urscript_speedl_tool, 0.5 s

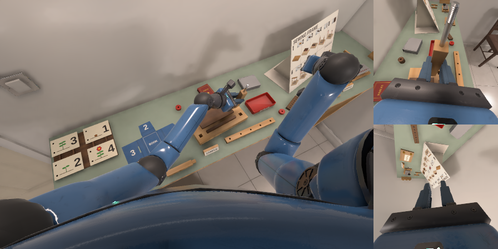R 451 459 466, 36 64 67, -88 0 47, 26. L 241 660 476, 79 46 41, 40 12 -91, 23. Base. Camera 828, 0 89 46, 100 0 0

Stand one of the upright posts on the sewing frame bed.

speedl(in_tool([0.000, 0.000, 0.000, 0.00, 0.00, 0.00]), a=5) # right
rq_move(185) # right
speedl(in_tool([-0.026, 0.027, 0.064, -0.01, 0.07, -0.42]), a=5) # left
rq_move(221) # left
set_base([0.000, 0.000, 0.000])
